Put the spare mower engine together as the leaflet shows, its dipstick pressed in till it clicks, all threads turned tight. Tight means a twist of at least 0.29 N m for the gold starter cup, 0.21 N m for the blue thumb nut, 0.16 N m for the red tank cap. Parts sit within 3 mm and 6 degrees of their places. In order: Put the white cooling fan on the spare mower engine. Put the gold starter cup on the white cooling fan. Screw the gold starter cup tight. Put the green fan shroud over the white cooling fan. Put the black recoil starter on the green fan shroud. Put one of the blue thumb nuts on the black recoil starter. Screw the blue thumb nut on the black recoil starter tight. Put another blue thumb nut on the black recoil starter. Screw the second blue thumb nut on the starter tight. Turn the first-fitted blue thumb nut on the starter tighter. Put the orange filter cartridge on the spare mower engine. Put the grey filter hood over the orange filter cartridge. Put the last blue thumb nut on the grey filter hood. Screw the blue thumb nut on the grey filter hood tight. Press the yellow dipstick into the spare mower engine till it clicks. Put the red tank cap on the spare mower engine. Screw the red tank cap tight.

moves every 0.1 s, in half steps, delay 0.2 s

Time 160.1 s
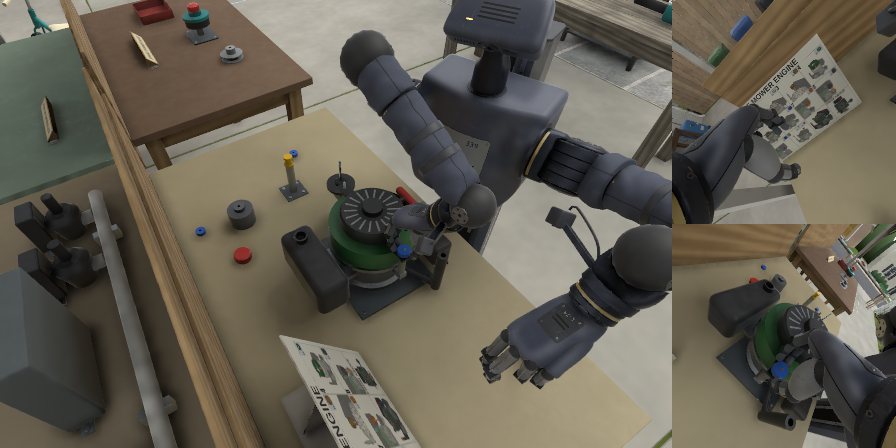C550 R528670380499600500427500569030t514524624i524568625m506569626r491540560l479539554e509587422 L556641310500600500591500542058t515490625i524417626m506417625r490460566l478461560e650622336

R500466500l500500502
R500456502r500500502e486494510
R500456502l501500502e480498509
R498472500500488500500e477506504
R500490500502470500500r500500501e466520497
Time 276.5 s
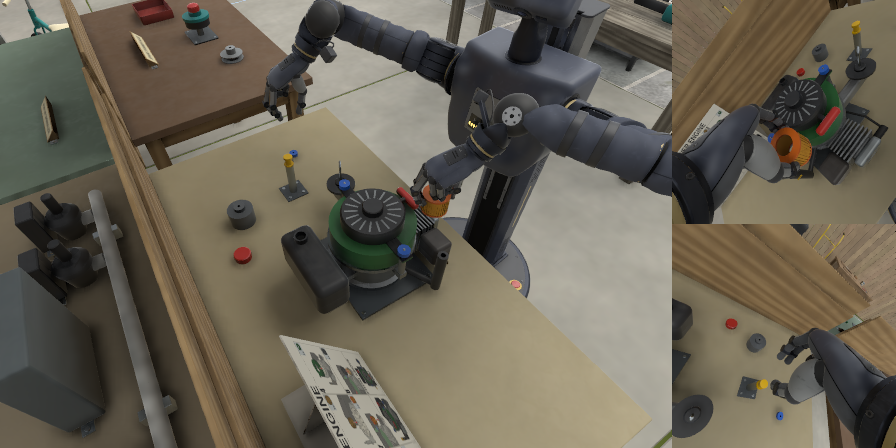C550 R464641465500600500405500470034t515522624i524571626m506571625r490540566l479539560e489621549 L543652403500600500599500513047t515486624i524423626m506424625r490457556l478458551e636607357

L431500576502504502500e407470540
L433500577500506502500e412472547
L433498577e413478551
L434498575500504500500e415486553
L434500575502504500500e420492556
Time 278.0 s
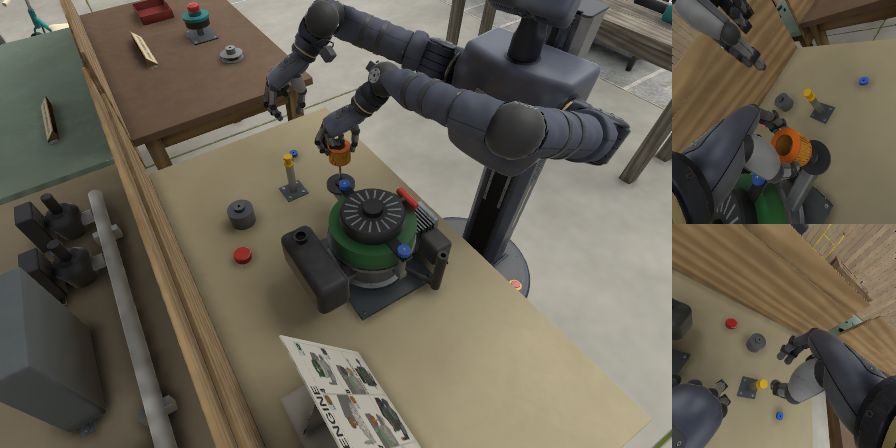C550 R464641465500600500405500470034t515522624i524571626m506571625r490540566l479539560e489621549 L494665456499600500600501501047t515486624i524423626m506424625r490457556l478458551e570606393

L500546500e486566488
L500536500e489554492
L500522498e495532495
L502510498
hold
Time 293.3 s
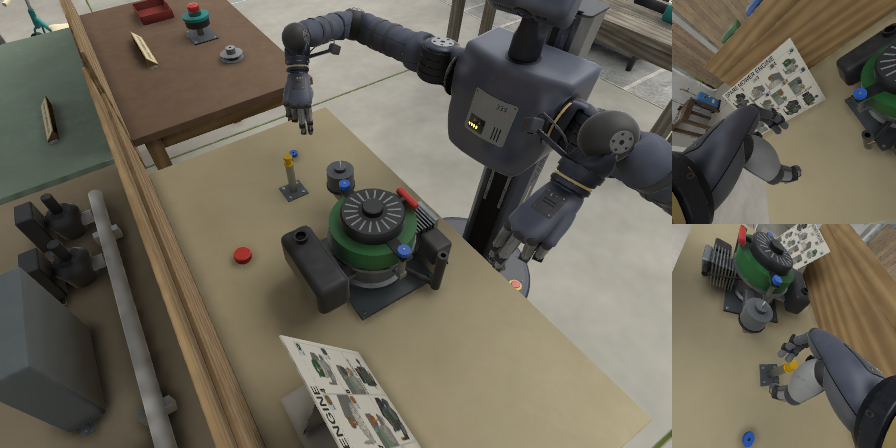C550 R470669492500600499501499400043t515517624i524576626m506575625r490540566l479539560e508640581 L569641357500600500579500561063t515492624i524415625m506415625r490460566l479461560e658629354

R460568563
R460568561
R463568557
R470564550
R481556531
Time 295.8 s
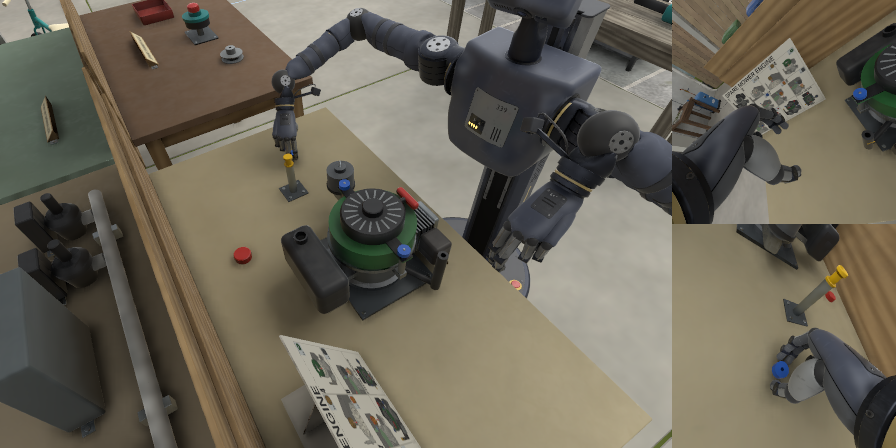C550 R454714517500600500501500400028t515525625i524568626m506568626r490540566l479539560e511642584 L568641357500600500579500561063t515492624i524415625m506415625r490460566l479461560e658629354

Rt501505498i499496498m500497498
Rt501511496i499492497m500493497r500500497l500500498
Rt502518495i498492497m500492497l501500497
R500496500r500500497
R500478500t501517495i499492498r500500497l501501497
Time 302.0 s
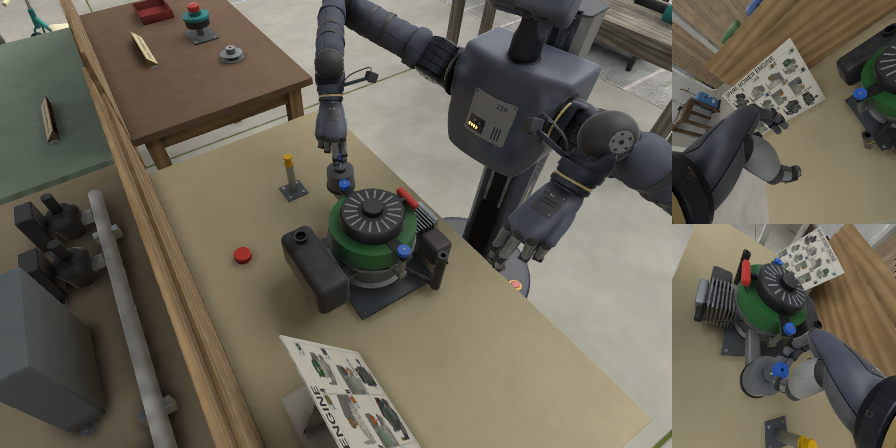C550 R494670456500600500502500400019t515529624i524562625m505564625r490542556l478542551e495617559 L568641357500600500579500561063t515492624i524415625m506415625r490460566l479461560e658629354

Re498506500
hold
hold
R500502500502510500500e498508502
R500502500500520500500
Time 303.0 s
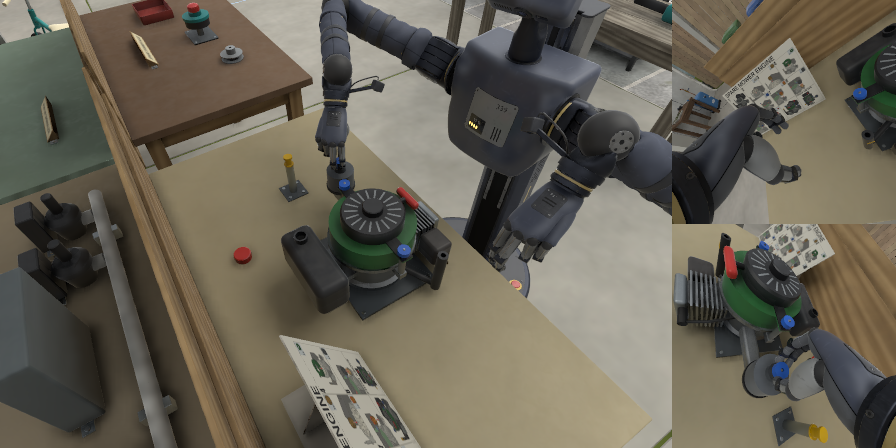C550 R494673456499600500481500402019t514529624i524562625m505563625r490542556l478542551e495619560 L569641357500600500579500561063t515492624i524415625m506415625r490460566l479461560e658629354

R498502500502590500500
R500502500500594500500
R500504500500596500500
R500504500502596500500e488446395
R498502500502594500500t504516496m501492497r500501499e499442392
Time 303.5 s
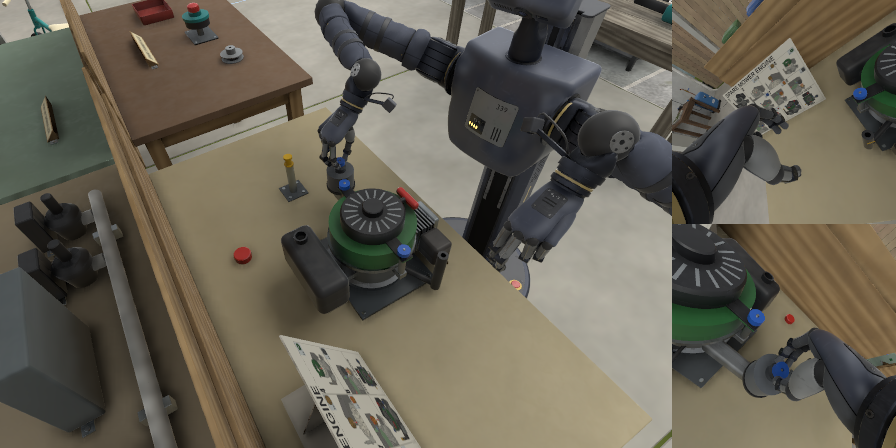C550 R494673456500600500418500443019t514529624i525562625m505564625r490542556l478542551e490617548 L569641357500600500579500561063t515492624i524415625m506415625r490460566l479461560e658629354

R498502502502594500500
R500502502502596500500e507468406
R500502500502596498500e522454412
R500502500502594498500e530450424
R500500500500584500500e523468443
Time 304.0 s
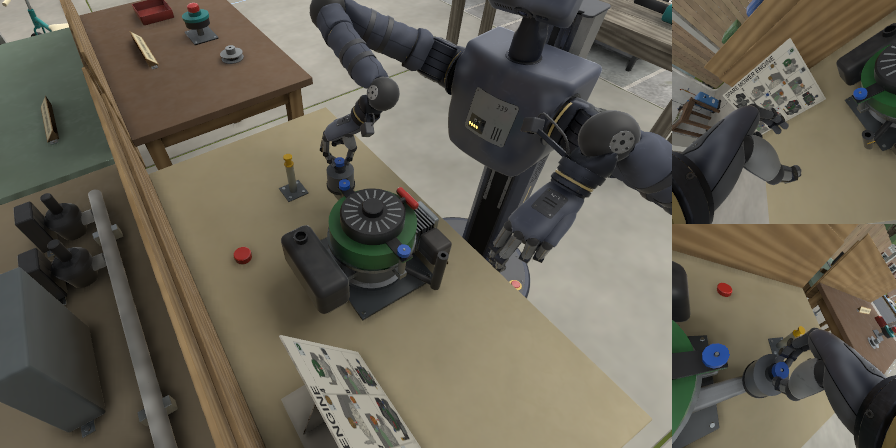C550 R494673456500600499405500530019t514529624i524562625m506564625r490543556l478542551e489605521 L569641357500600500579500561063t515492624i524415625m506415625r490460566l479461560e658629354

R500500500500566500500t504516495e521476459
R500500500500542498500t502507498i499496499m500496499e517480472
R500500500500518500500t500499500i500501500m500500499
R500500500500504500500t500498500i500502500m500501500
Rt500497500i500503500m500503500
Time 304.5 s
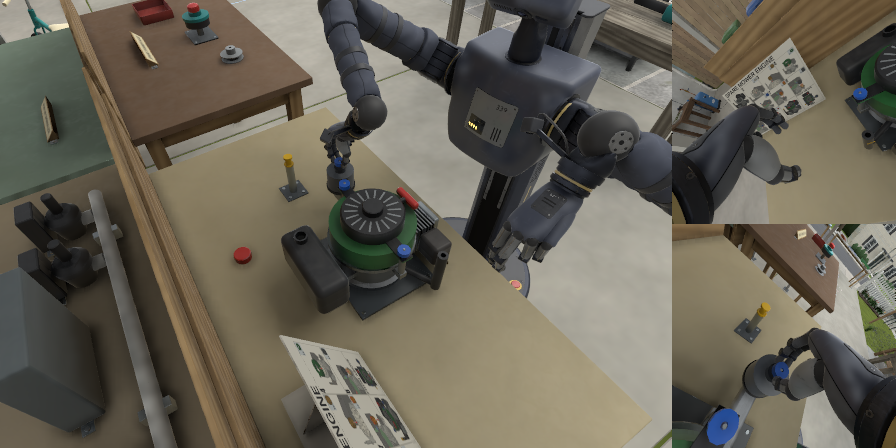C550 R494673456500600500445500584019t514529624i525562625m507564625r490543556l478542551e496596507 L568641357500600500579500561063t515492624i524415625m506415625r490460566l479461560e658629354

Rt500496500i500503500m500504500
Rt500495500i500507500m500506500r500498502l500499502
Rt501497500i499505500m500504500r500499503
Rt501499500r500498507l501498505
R500498500500488500500i499501500l500499503
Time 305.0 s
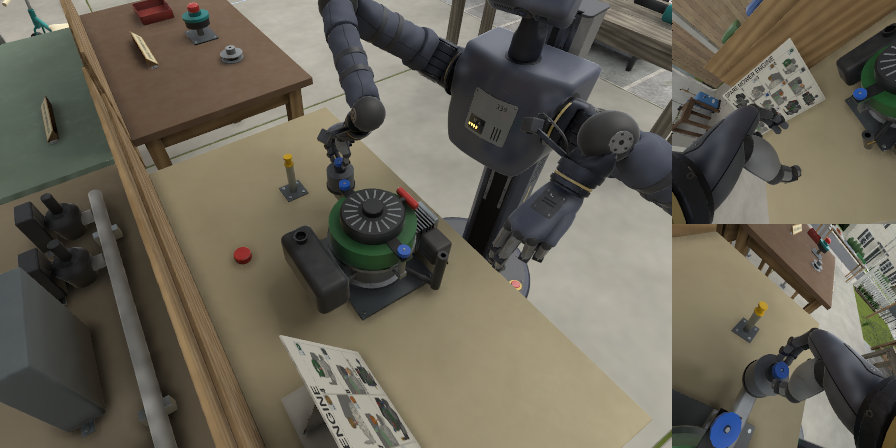C550 R494673456500600500447500585029t514524624i525567625m507569625r490542556l478542551e496596507 L568641357500600500579500561063t515492624i524415625m506415625r490460566l479461560e658629354

R500498500500470500500l501498504
R502496500500440500500r500500502l501498503
R502496500500410500500r500500502l501499503e500494555
R502498502500396502500r500500502
R500498502500394500500r500500502
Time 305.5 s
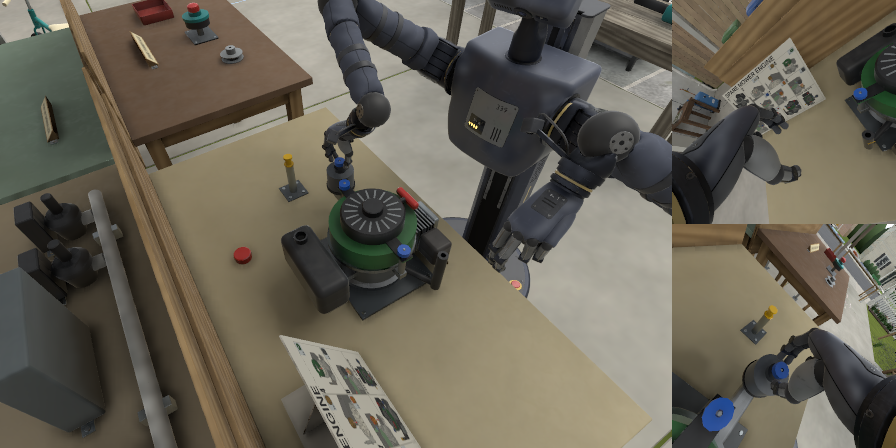C550 R494673456501600500427500569033t515523624i524571625m507571625r490540563l479539557e495596510 L569641356500600500579499561063t515492624i524415625m506415625r490460566l479461560e658629354

R500498502500394500500l500500501e491526606
R500500502500396500500
R502500502500396500500e500554617
R500498502498398500500
R500498502498404500500
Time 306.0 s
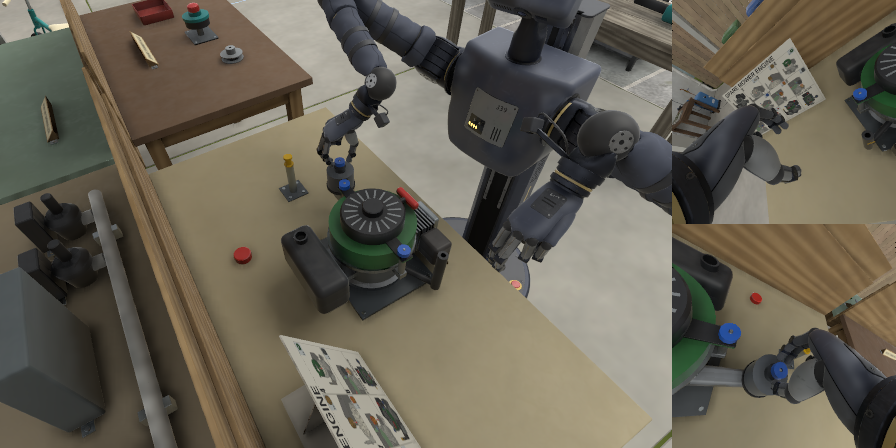C550 R494672456500600501403500475033t515523624i524571625m507571625r490540566l479539559e493601536 L568641357500600500579500561063t515492624i524415625m506415625r490460566l479461560e658629354

R498500502500412500500e512552569
R498500500500418500500
R498498498500420498500e499546530
R498498500500422498500
R498500502498420500500
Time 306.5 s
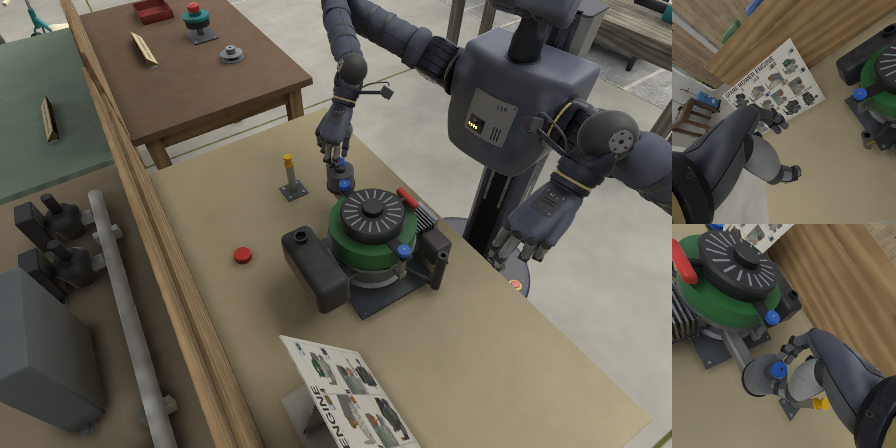C550 R494672456499600500459500409033t515523624i524571625m507571625r490540566l479539559e495616558 L568641357500600500579500561063t515492624i524415625m506415625r490460566l479461560e658629354

R498500502498418500500
R498500500500418500500
R500500498500410500500
R500502498500398500500
R500502500500392500500e468500418
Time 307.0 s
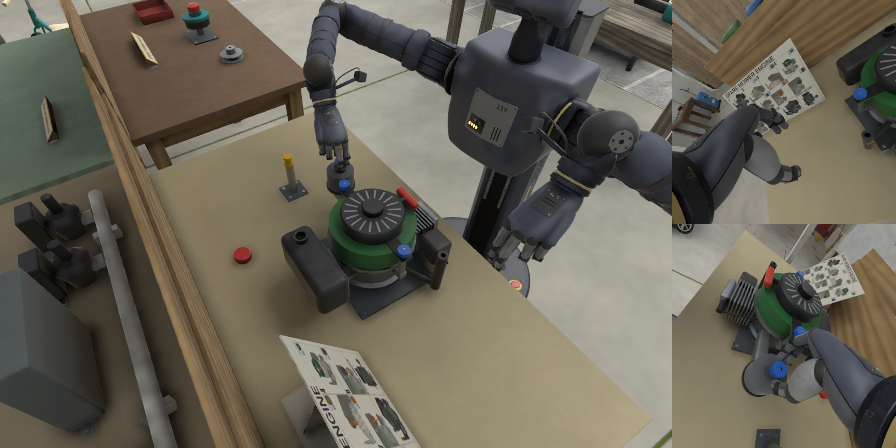C550 R493672456500600500534500406033t515523624i524571625m507571625r490540566l479539559e492624556 L569641357500600500579500561063t515492624i524415625m506415625r490460566l479461560e658629354

R500502500500392500500
R500500498500394502500
R500500498500394502500e483494404
R500502500500392500500
R500502500502394500500t500502500i500498500m500498500e496496412
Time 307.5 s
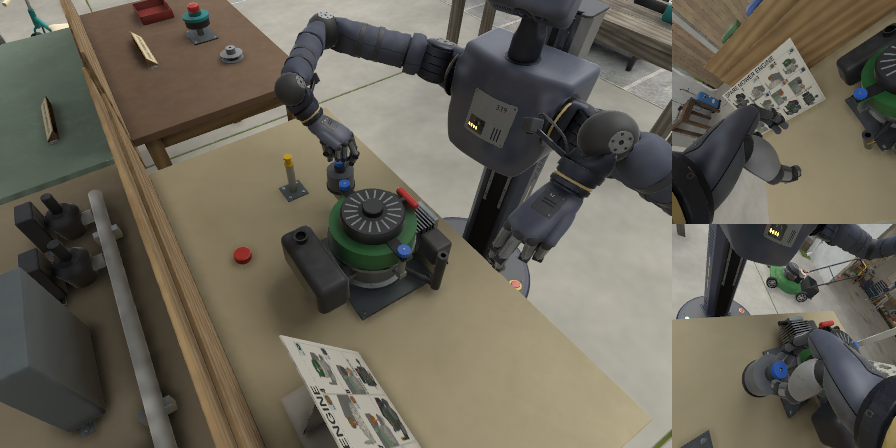C550 R493672456500600500597500478033t515523624i524571625m507571625r490540566l479539559e484625534 L568641357500600500579500561063t515492624i524415625m506415625r490460566l479461560e658629354

R500504498502418502500t500504500i500495500m500495500
R500504500502446502500t500504500
R500502502500472502500t500504500i500495500m500495500
Rt500504500i500495500m500495500
Ri500499500m500499500
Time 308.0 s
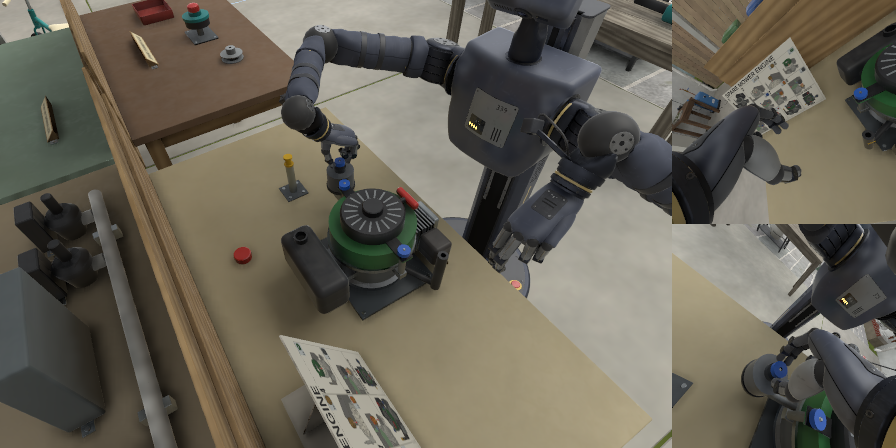C550 R494673456501600500582499557026t515526624i524567625m507567625r490540566l479539559e483625515 L569641356500600500579499561063t515492624i524415625m506415625r490460566l479461560e658629354

R498500500502504500500t500501500i500499500m500499500e502492500
R498502500502520500500t501507498i499496498m500496498r500500499l500501499e501494508
R500500500500540500500t502514496i499492498m499492497r500500497l501500497
R500500502498568500500t502515495i499491497m499491496
R500500502500592500500t501513496i499492498m499492497r500500497l501500497e503502573
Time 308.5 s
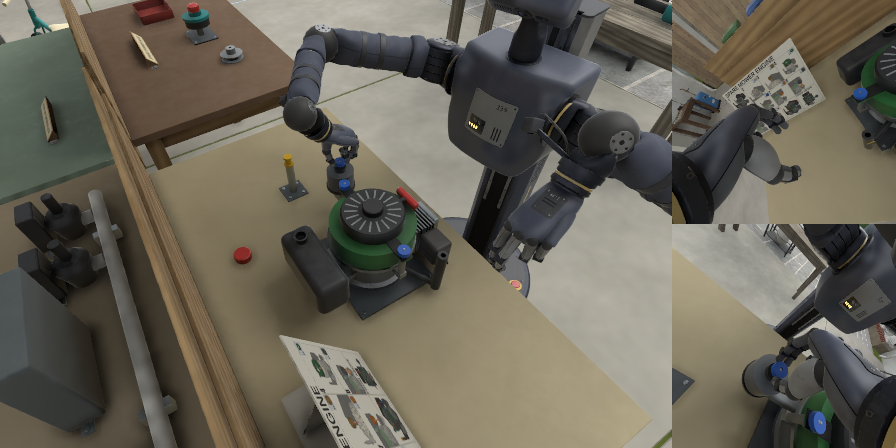C550 R494673456500600501584500555022t515528624i524565626m507566626r490540566l479539559e483624515 L569641357500600500579500561063t515492624i524415625m506415625r490460566l479461560e658629354

R500500502500600500500i498492498r500500497l500500497
R500500502500602502500t502515496i498491498m500492497e514500593
R500500502500604500500t503515496r500500497l500500498
R500500502498604500500r500500497l500501498e526500593
R500500502498604502500
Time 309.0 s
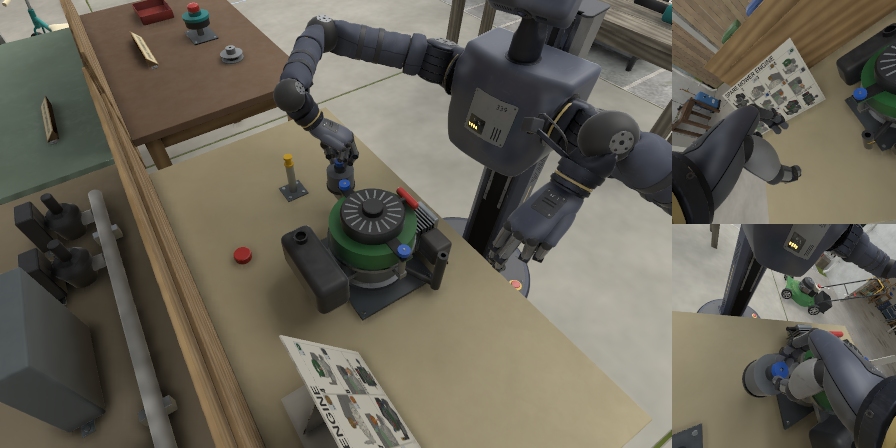C550 R493673456500600501597501475019t514530624i524564625m505564625r491540561l479539554e484625535 L569641357500600500579499561063t515492624i524415625m506415625r490460566l479461560e658629354

R500500502500604502500
R500500502498596500500r499501498l500501499e533488562
R500500500498586500500
R500500500500580502500
R500500500500578500500
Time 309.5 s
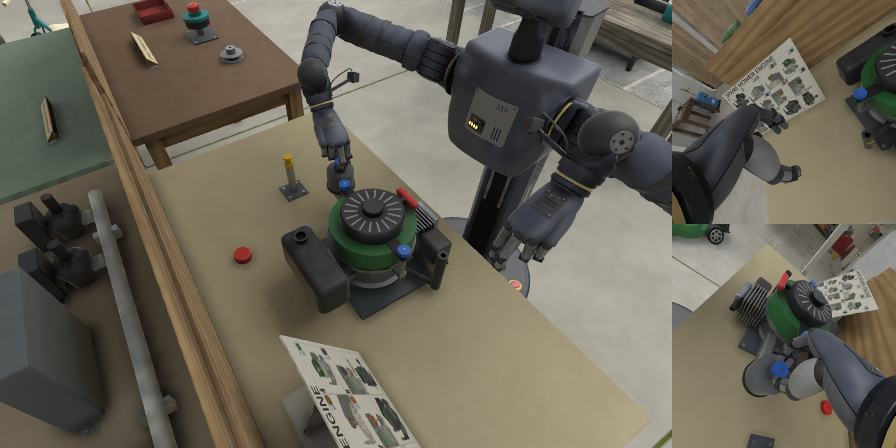C550 R494673456500600500534500406019t515530624i524564626m506564625r490540558l479540552e492624556 L569641357500600500579499561063t515492624i524415625m506415625r490460566l479461560e658629354

R502500500500576500500i498490497r500502499l500501499
R502500500500578500500e496486485
R500500500500584500500e485490467
R500500500500588500500
R500500500502596500500
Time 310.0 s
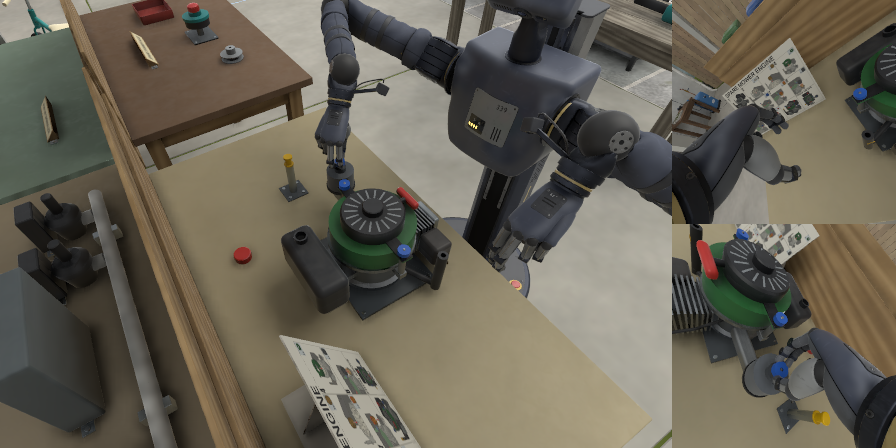C550 R494673456500600500461500408019t515530624i524564626m506564625r490542556l478542551e494620559 L568641357500600500579499561063t515492624i524415625m506415625r490460566l479461560e658629354

R500502498502602500500e480444398
R500500498500604500500
R500500500500604500500e496450386
R500502500500604500500
R500500500500606498500e510466398
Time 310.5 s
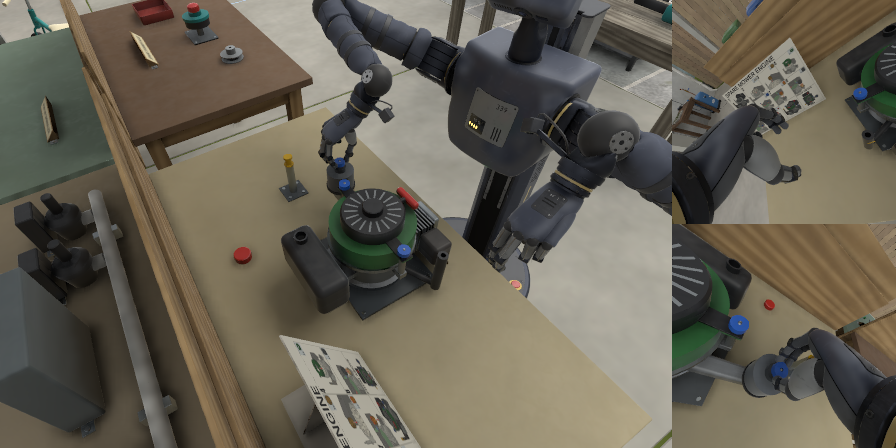C550 R494673456500600500403500476019t515530624i524564626m506564625r490543556l478542551e489610537 L569641357500600500579500561063t515492624i524415625m506415625r490460566l479461560e658629354

R500500500500606498500e522460408
R500500500502598500500e526462423
R500500500502578500500e527466444
R500500500500556500500t502511497i499493498m500495499e520476465
R500500500498530500500t500503499i500498499m500499499
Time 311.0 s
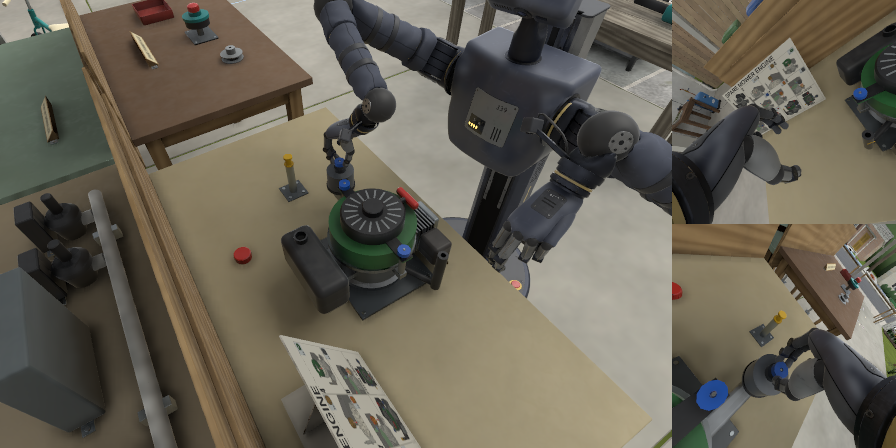C550 R494673456500600500426500567019t515529624i524563626m506563625r490543556l478542551e493599511 L569641357500600500579499561063t515492624i524415625m506415625r490460566l479461560e658629354

R500500500498510500500t500499500i500501500m500501500
R500500500500502500500t500498500i500502500m500502500
Rt501497500i499504500m500503500
Rt501496500i499505500m500504500
Rt501496500i499506500m500505500r500497503l500499501
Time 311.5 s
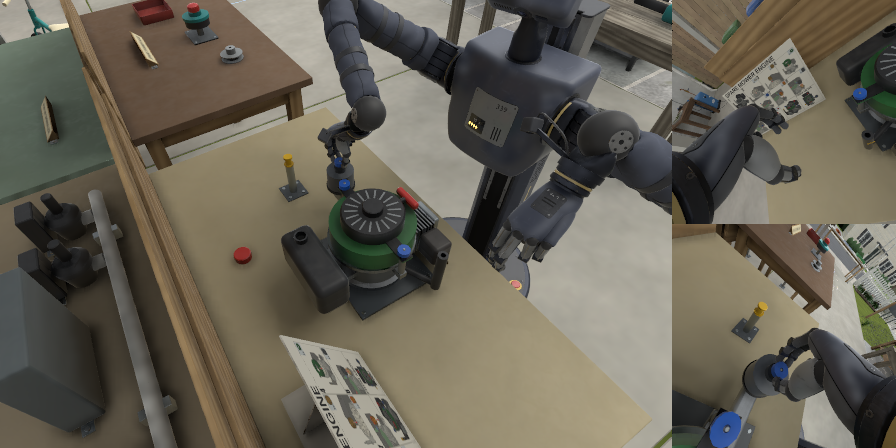C550 R494673456500600500447500585022t514528624i525565626m506565625r490543556l478542551e496596507 L568641357500600500579500561063t515492624i524415625m506415625r490460566l479461560e658629354

Ri500503500r500498506l501498505
R500500500500496500500m501502500r500499505l500498504
R500498500500480500500r500500503l501498504
R500496500500458500500r500500502l501499505
R500496502500430498500r500500502l501500504
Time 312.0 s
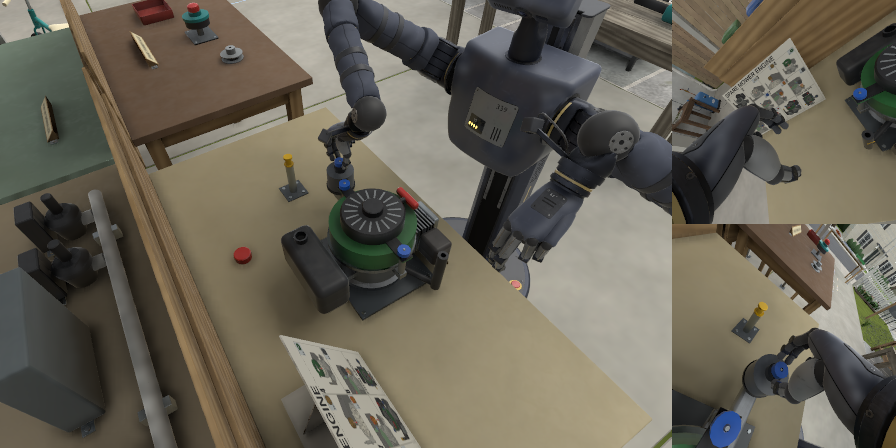C550 R494673456500600500446500584033t515523624i524571626m506571625r490540561l478540554e496596507 L569641357500600500579500561063t515492624i524415625m506415625r490460566l479461560e658629354

R500498502500406500500r500500502e496498564
R502498502498398500500r500500502
R502498500500396500500r500500502l500500501e493516594
R500498502500396500500r500500502
R500498502500396500500e494546614
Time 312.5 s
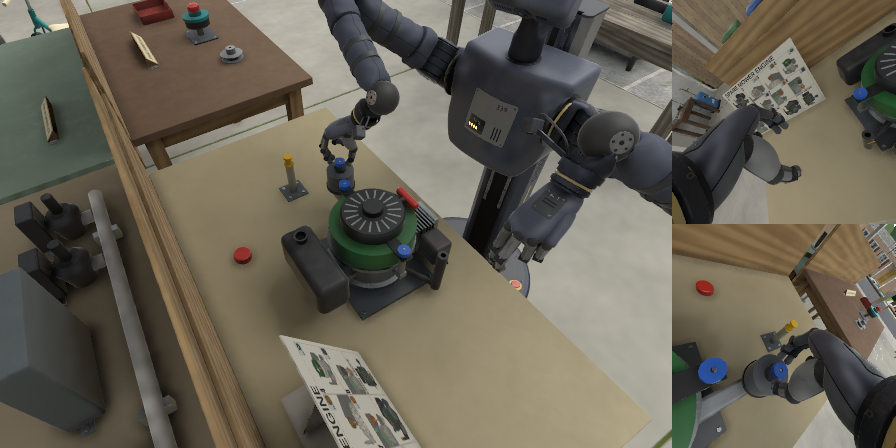C550 R494672456500600500404500529033t515523624i524571626m507571625r490540564l479539559e495596520 L569641357500600500579499561063t515492624i524415625m506415625r490460566l479461560e658629354

R500500502500396500500
R500500502500400500500
R500500502498408500500e513560587
R498500500498414500500
R498500500500418500500
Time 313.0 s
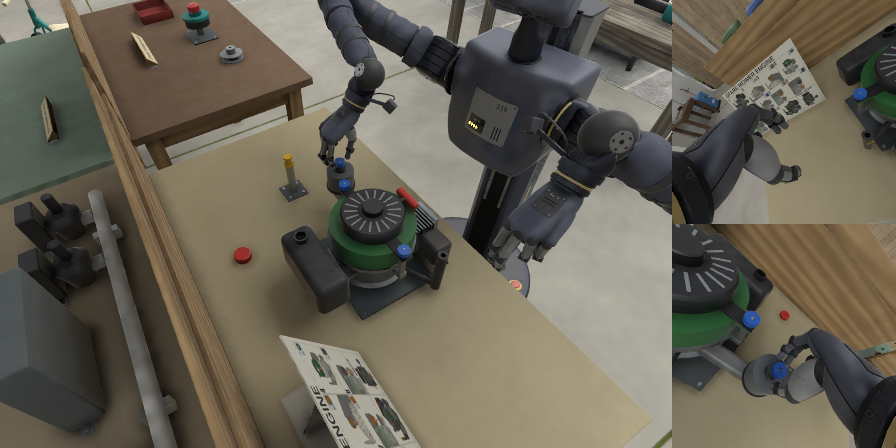C550 R494672456500600501424500435033t515523624i524571626m507571625r490540566l479539560e493610550 L568641357500600500579500561063t515492624i524415625m506415625r490460566l479461560e658629354

R498500500500420498500e498544524
R498500500500420498500
R498500502500418500500
R498500502500418502500
R500502500500414500500
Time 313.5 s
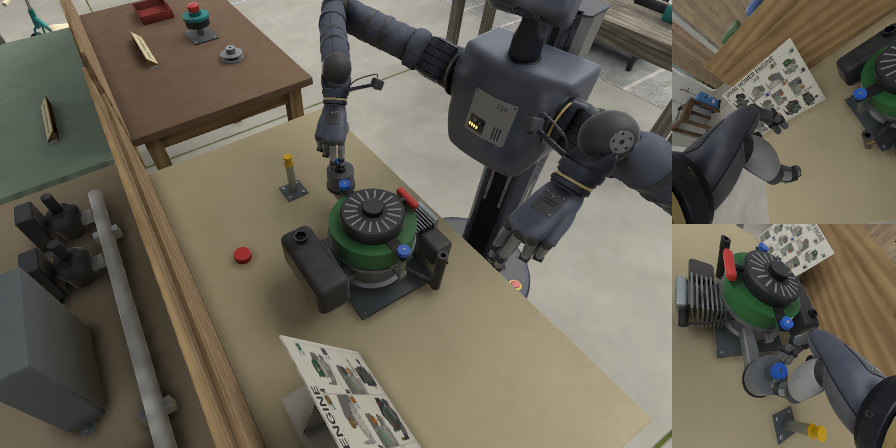C550 R494672456500600501493501400033t515523624i524571626m507571625r490540566l479539560e494621560 L568641357500600500579500561063t515492624i524415625m506415625r490460566l479461560e658629354

R500502500500408500500
R500500500500402500500
R500500498500396500500e470500420
R500502498500394500500
R500502498500396500500e478498407
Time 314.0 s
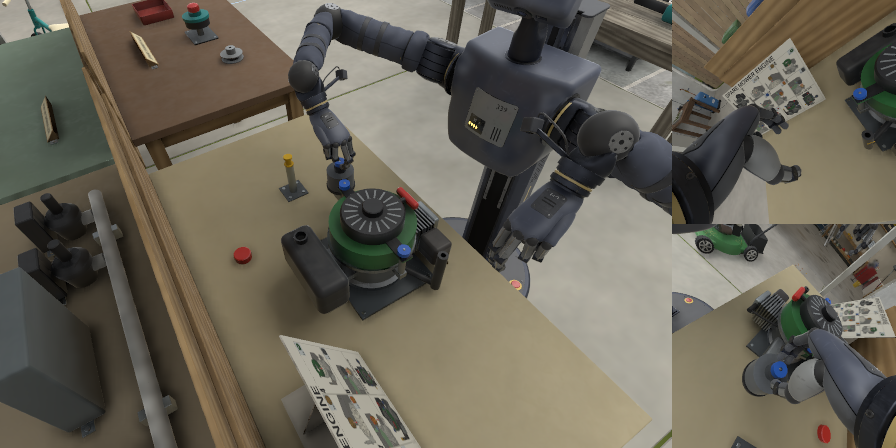C550 R493672456499600500570501429033t515523624i524571626m507571625r490540566l479539560e488625548 L568641357500600500579500561063t515492624i524415625m506415625r490460566l479461560e658629354

R500502498500396500500
R500502500500396500500e492494412
R500502500502408500500t500504500i500494500m500495500
R500504500502434502500
R500504500500462502500i500494500m500495500
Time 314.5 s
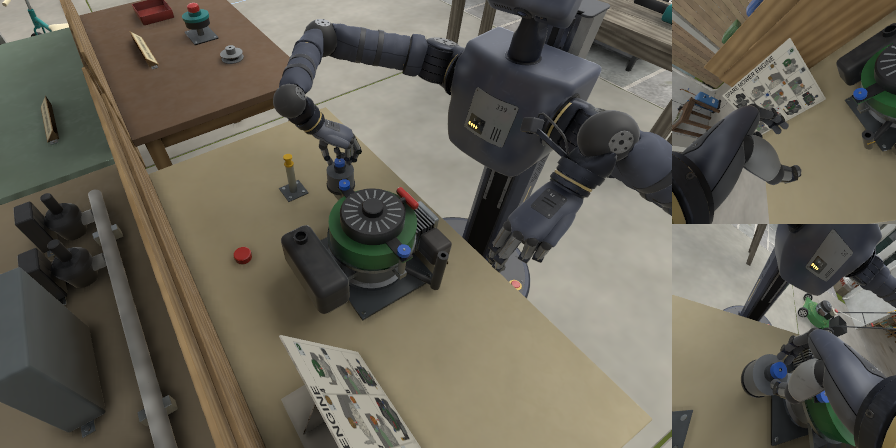C550 R494672456501600499598499521033t515523624i524571626m507571625r490540566l479539560e483625524 L568641357500600500579500561063t515492624i524415625m506415625r490460566l479461560e658629354

Rt500503500i500496500m500495500
Rt500503500i500499499
Rm499500500
R498500500502512500500i499496499m500498499
R498500500500532500500t501508498i499492499m500495498r500500498l500500498e501496522
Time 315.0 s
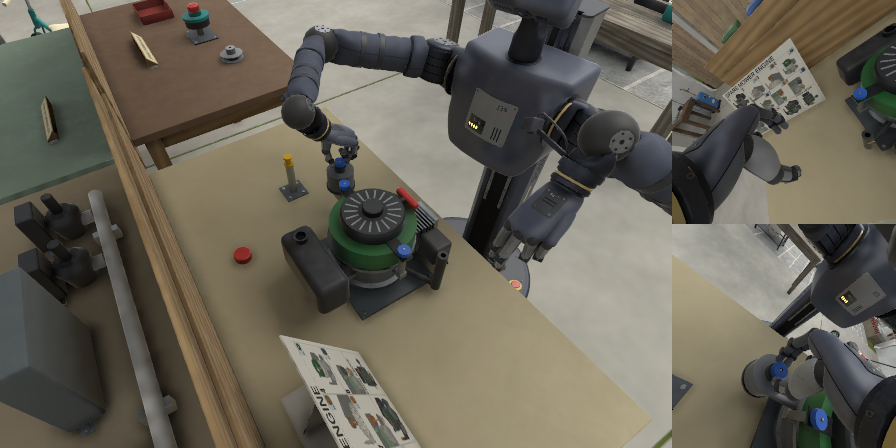C550 R494673456500600499585500552023t515527624i524565626m507565626r490540566l479539560e483625516 L569641357500600500579500561063t515492624i524415625m506415625r490460566l479461560e658629354

R500502502500556500500t501513496i499490498m500492497r500500497l501500497
R500500502500582500500t502510497i499491498m500493498e502502563
R498500502500596500500t502512497m499494498r500500497l501501497
R498500502500602502500t503514496i498491497m499493497r500500497e514500591
R500500502498602502500l500500498
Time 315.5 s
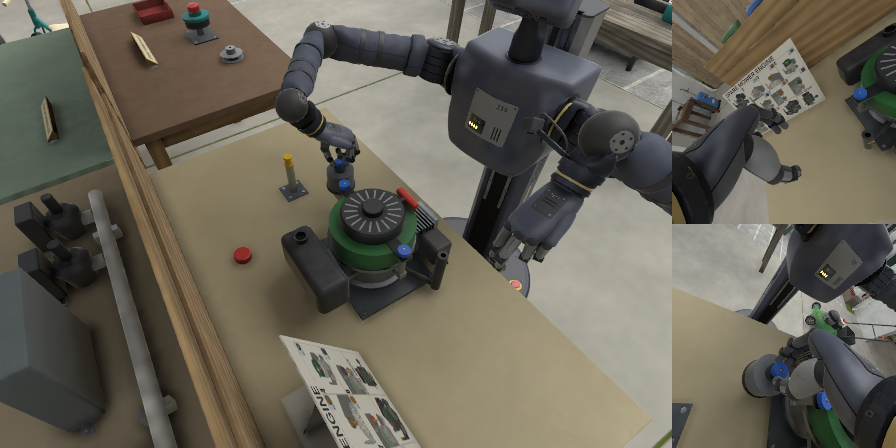C550 R494673456500600500599500513020t514529624i525564626m506563625r490540563l479539557e483625525 L569641357500600500579500561063t515492624i524415625m506415625r490460566l479461560e658629354

R500500502498602500500t504514496r500500497l500500498e526500593
R500500502498602500500l500500498
R500500502500602500500
R500500502500598500500i498490497r500501498l500501498e531490562
R500500500498590500500
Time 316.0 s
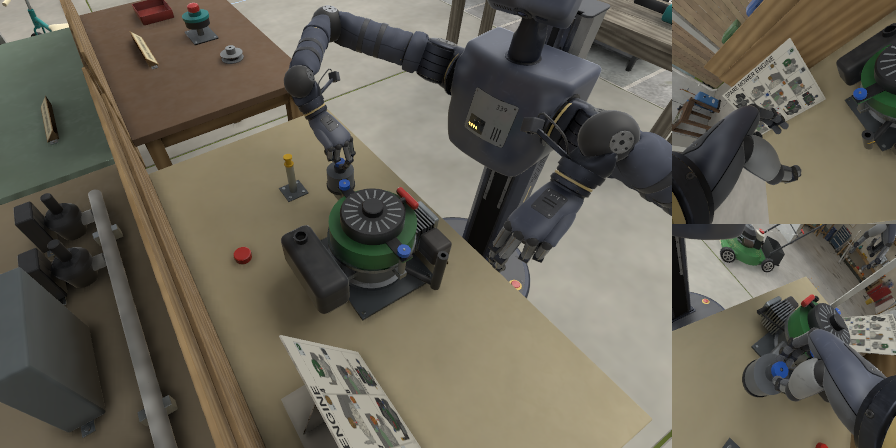C550 R494673456500600500567501426019t514529624i524564625m506563625r490540559l479540554e488625549 L569641357500600500579499561063t515492624i524415625m506415625r490460566l479461560e658629354

R502500500498584502500e523480534
R502500502500582502500t503512497i498491498m500495498r499501499l500501499
R502500500500580500500t503513496i498490497m500494498l500501499
R502500500500580500500t503514496e492496485
R502500500500582500500r500501499e483496467
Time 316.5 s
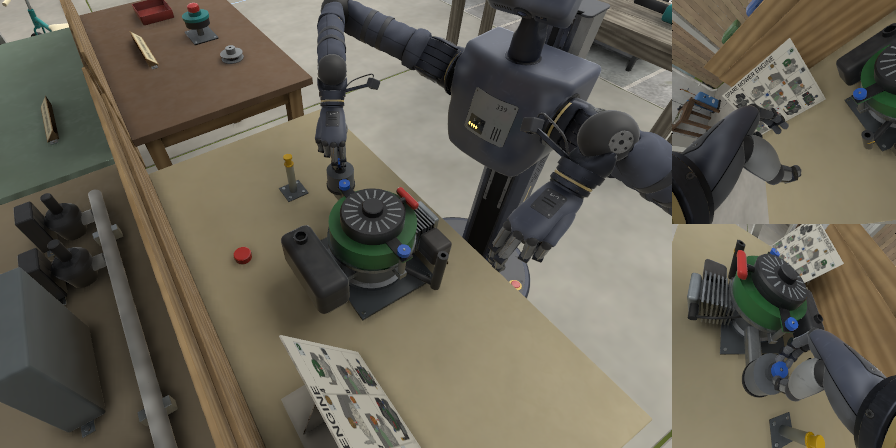C550 R494673456500600500488500401019t515529624i524564625m506563625r490541557l478541552e494621560 L568641357500600500579499561063t515492624i524415625m506415625r490460566l479461560e658629354

R502502500500588500500
R502500500502594500500
R502500498502600500500
R502502498502602500500e487444387
R500500498502602500500
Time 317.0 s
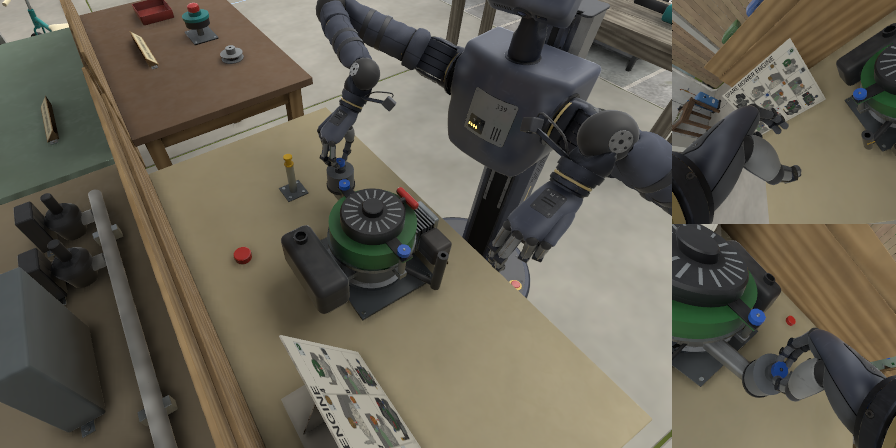C550 R494673456500600500419500441019t515529624i524564625m506563625r490542556l478542551e491615549 L568641357500600500579500561063t515492624i524415625m506415625r490460566l479461560e658629354

R500500498502602500500e499464391
R500502498502602500500e506470400
R500502498502602498500e520458410
R500500498500598498500e526460423
R500500498500582500500e525466443
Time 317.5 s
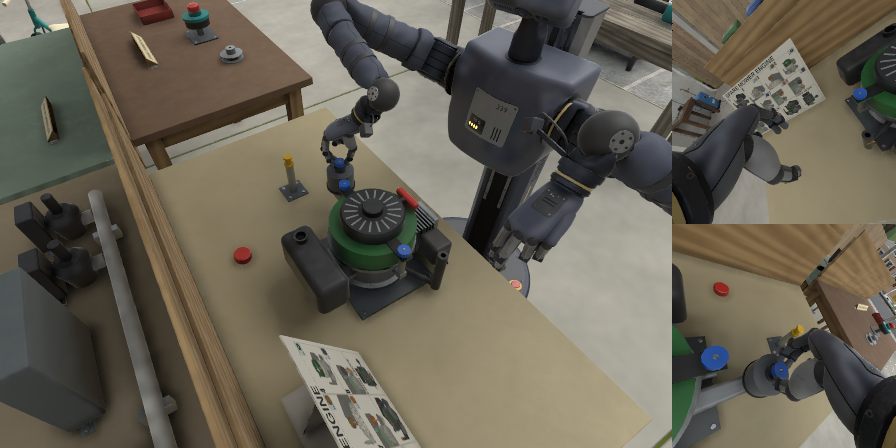C550 R494673456500600500406500533019t514529624i524563625m506562625r490542556l478542551e490604520 L569641357500600500579500561063t515492624i524415625m506415625r490460566l479461560e658629354

R500500498502560498500t503511497i499493498m500496498e520478461
R500500498500534498500t501504499i500498499m500498499
Rt500499500i500501500m500501500
R500500500500502498500t500498500i500502500m500502500
Rt501497500i500503500m500503500
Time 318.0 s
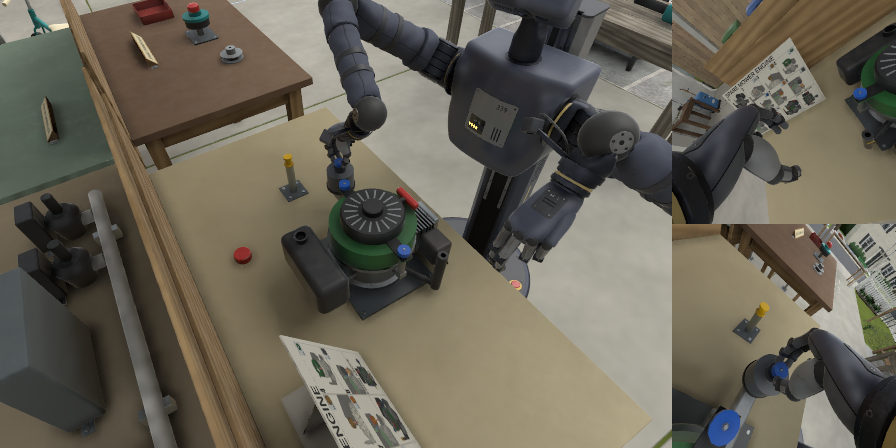C550 R494673456500600500446500584020t513529624i524564625m506563625r490542556l478542551e496597507 L569641357500600500579499561063t515492624i524415625m506415625r490460566l479461560e658629354

Rt501496500i500504500m500504500
Rt501496500i500505500m500505500r500500503l501498502
Rr500499504l501497503
R500500500500498500500t501499500m501503500r500498507l500498505
R502498500500484500500r500500504l500499504
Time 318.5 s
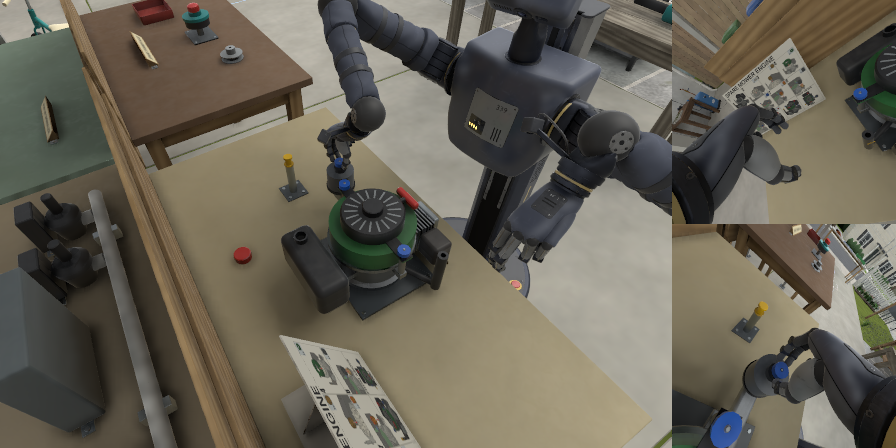C550 R494673456500600500447500585029t514524624i524569625m506568625r490542557l478541551e496597507 L569641357500600500579500561063t515492624i524415625m506415625r490460566l479461560e658629354

R502496498500466500500r500500504
R502496500500436500500r500500502l501500502
R500498502498408500500r500500502e497496560
R500498502498398500500r500500502l501500502
R502498502500396500500l500500502
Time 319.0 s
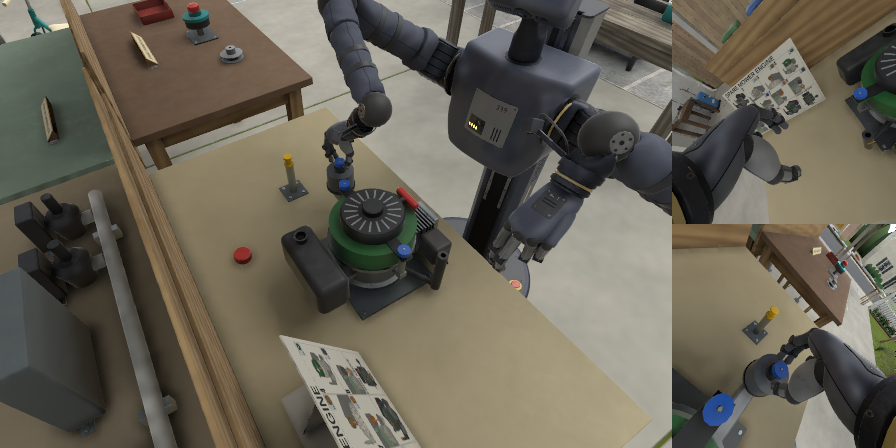C550 R494673456500600500425500566033t515523624i524571625m506571625r490541564l478539557e495596511 L569641356500600500579499561063t515492624i524415625m506415625r490460566l479461560e658629354

R502498502500396500500r500499501e492528604
R500500502500396500500r500499501
R500500502500396500500e502554616
R500500502500398500500
R500498502498406500500
